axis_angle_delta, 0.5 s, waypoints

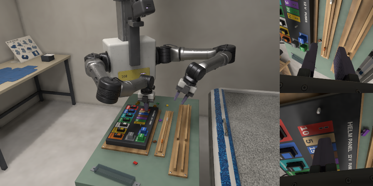R 226 26 63, 0 0 -100, 57 82 0, 0. L 406 143 182, -14 -40 -91, 57 72 -40, 33. Base. Camera 1258 -381 705, -85 30 -44, 35 94 -2

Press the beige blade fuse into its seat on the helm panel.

right position: -0.1 -0.1 -1.3; rotation: 0.52 0.84 0.11 0.1
base: 0.0 0.0 0.0
